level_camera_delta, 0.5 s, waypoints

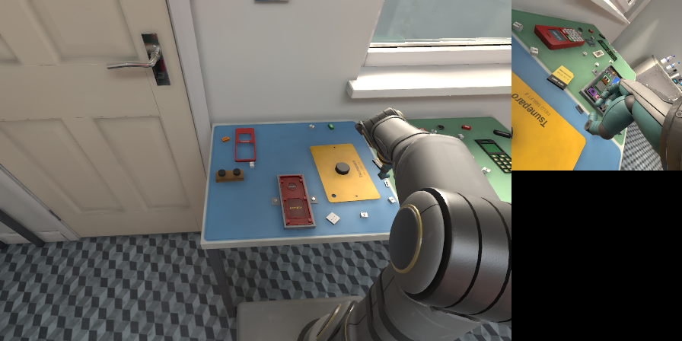R 342 481 409, -1 100 6, 99 0 16, 6, tips 14 26 91, 15 52 92, 5 36 62. Base. Head -3 48. Camera 1327, 0 74 67, 100 0 0

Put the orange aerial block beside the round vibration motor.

R314501594510482503500t500501500i500500500m500500500 B500500500 E499500
